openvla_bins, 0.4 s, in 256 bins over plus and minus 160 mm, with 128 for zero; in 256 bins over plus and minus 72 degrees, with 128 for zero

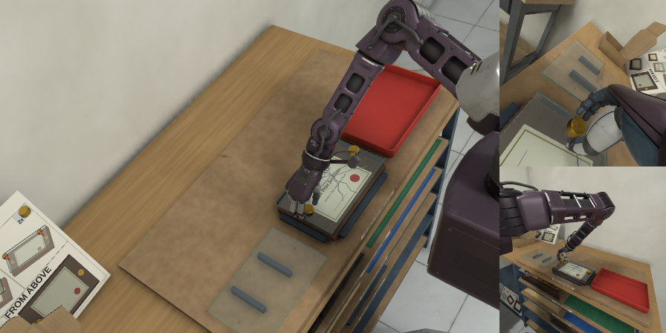R 136 97 1214, 15 62 77, -69 62 -37, 34, tips 13 16 105, 20 62 105, 5 62 105, -8 34 55, -18 33 50. Base. Camera 1089, -15 -62 -77

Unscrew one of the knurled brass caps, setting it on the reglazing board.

127 128 129 128 128 128 73 128 133 128 128 124 128 128 124 128 128 128 128 128 128 128 128 128 128
